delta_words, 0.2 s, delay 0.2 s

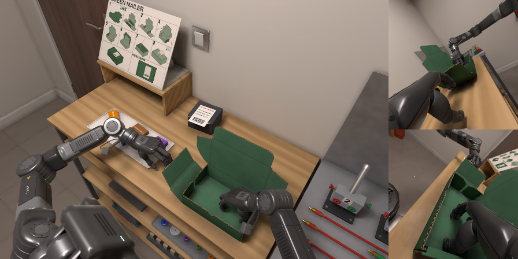R 131 848 414, 0 100 1, -74 -1 68, 52, tips 15 13 124, 24 80 126, 6 81 125, -10 40 66, -21 39 60. L -124 818 590, 49 84 -25, -78 55 31, 61, tips 15 -8 124, 24 -84 125, 6 -85 125, -10 -40 66, -21 -39 60. Base. Camera 1686, 0 73 69, 100 0 0

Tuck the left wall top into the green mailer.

R right 1 down 16 near 2 tipnear 1 open 5t501497500i500504500m500501501r500500500l501500500 L right 4 down 3 near 2 tipaway 0 close 22t500490499i500507500m500507500r500500499l500500500 B500500500
